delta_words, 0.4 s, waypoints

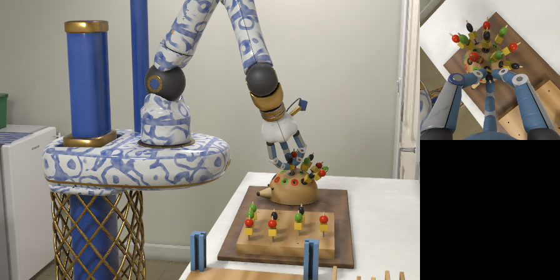R 201 378 1556, 33 86 39, 16 36 -92, 12, tips 0 -14 147, 10 6 146, -14 8 147. Base. Camera 503, 0 20 98, 100 1 0

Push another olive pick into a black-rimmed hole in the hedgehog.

R right 1 down 8 away 4 tipaway 0 close 12t499507497i497498498m506494497 B500500500
